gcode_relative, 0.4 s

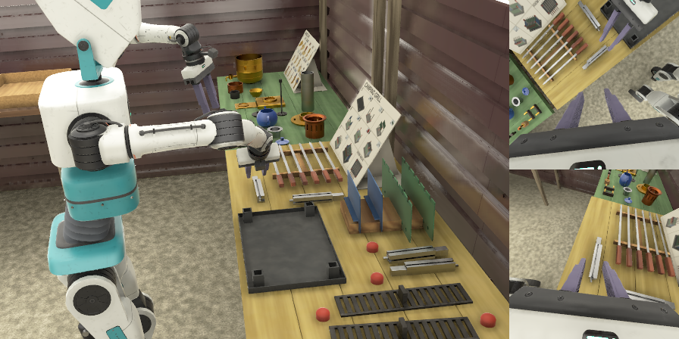R 524 152 112, 9 67 -74, 100 -8 5, 42. L 417 302 304, 21 0 -98, -62 -77 -13, 50. Base. Camera 139 -1500 920, 20 88 -43, 97 -25 -6

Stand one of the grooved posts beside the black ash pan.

T1 G91 G1 X7.4 Y12.5 Z-37.5 A1.7 B2.2 C-2.5 S41.7
T2 G91 G1 X-10.4 Y31.0 Z-24.5 A-5.7 B-0.7 C23.5 S50.0
